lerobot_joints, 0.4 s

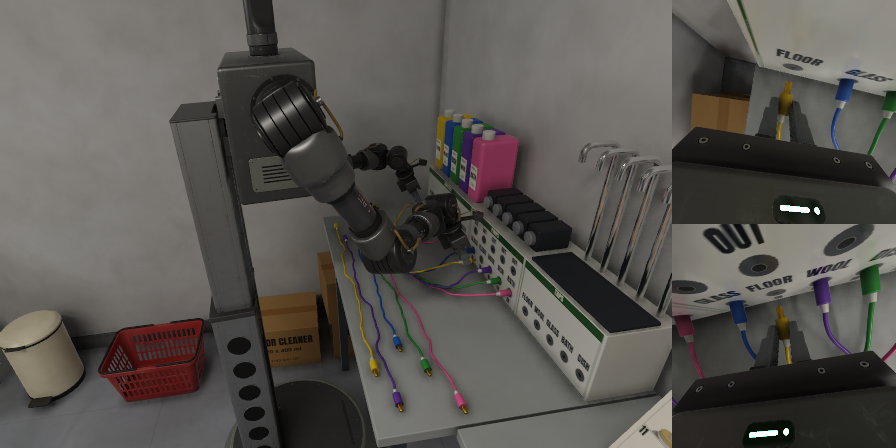R joints 28 -3 -49 71 6 -76 48, 574 -6 53, 42 -3 -91, -7 -100 0, 16. L joints 21 17 18 68 -46 -64 21, 601 438 52, 42 -3 -91, -7 -100 0, 16. Torso joints 928. Base. Camera 16 -959 745, 15 87 -46, 98 -20 -6
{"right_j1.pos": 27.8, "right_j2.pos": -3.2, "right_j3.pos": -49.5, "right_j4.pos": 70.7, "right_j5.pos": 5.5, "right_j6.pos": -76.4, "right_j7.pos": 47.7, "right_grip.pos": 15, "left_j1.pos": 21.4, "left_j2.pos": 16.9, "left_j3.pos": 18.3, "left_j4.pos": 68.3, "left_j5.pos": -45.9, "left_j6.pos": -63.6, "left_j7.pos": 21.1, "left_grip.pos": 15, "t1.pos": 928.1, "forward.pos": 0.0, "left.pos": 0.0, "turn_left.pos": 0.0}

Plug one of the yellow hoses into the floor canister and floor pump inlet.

{"right_j1.pos": 28.5, "right_j2.pos": -4.1, "right_j3.pos": -47.1, "right_j4.pos": 68.3, "right_j5.pos": 4.1, "right_j6.pos": -74.7, "right_j7.pos": 46.6, "right_grip.pos": 0, "left_j1.pos": 23.6, "left_j2.pos": 17.3, "left_j3.pos": 16.2, "left_j4.pos": 65.2, "left_j5.pos": -43.6, "left_j6.pos": -62.7, "left_j7.pos": 20.0, "left_grip.pos": 0, "t1.pos": 928.1, "forward.pos": 0.0, "left.pos": 0.0, "turn_left.pos": 0.0}
